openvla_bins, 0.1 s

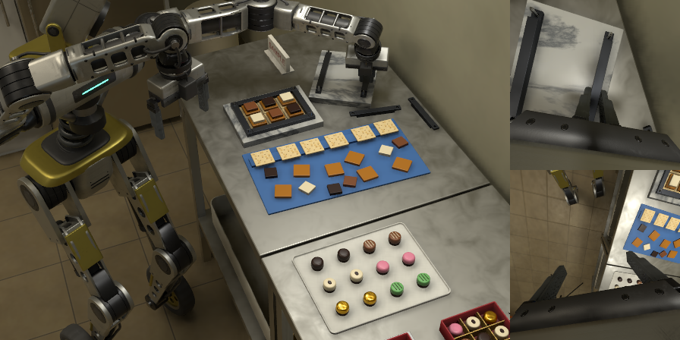R -151 -107 1593, 4 72 69, 71 -51 49, 110. L 309 -257 2127, 11 42 90, 98 10 -17, 16. Base. Camera 1329, -4 -72 -69

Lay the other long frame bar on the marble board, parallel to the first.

128 128 128 128 128 128 255 127 124 133 128 121 122 0 128 128 128
